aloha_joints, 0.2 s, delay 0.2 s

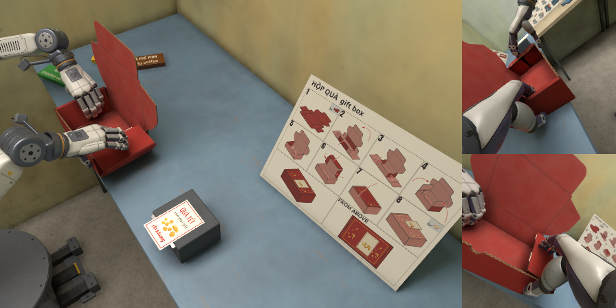R joints 9 23 -17 109 18 -57 16, 567 -175 877, 26 14 -96, 94 18 28, 89, tips 15 -3 125, 21 100 125, 4 102 124, -13 98 121, -28 97 106. L joints 31 17 -31 78 65 -71 -56, 560 63 826, 3 -12 -99, -22 97 -12, 21, tips 16 -35 122, 21 -71 125, 4 -72 125, -12 -72 121, -28 -70 110. Torso joints 748. Camera 572 -894 1604, 30 58 -76, 89 -46 -1
[0.547, 0.302, -0.541, 1.362, 1.128, -1.241, -0.970, 0.22, 0.016, -0.035, 0.122, 0.021, -0.071, 0.125, 0.004, -0.072, 0.125, -0.012, -0.072, 0.121, -0.028, -0.070, 0.110, 0.164, 0.406, -0.303, 1.905, 0.316, -0.992, 0.278, 0.93, 0.015, -0.003, 0.125, 0.021, 0.100, 0.125, 0.004, 0.102, 0.124, -0.013, 0.098, 0.121, -0.028, 0.097, 0.106, 0.748]

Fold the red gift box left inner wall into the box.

[0.583, 0.289, -0.571, 1.351, 1.087, -1.275, -0.919, 0.04, 0.020, -0.062, 0.110, 0.020, -0.052, 0.120, 0.004, -0.061, 0.123, -0.012, -0.067, 0.120, -0.027, -0.068, 0.109, 0.185, 0.400, -0.319, 1.858, 0.333, -1.023, 0.272, 0.78, 0.015, -0.003, 0.125, 0.021, 0.095, 0.126, 0.003, 0.093, 0.127, -0.013, 0.099, 0.121, -0.028, 0.099, 0.105, 0.747]
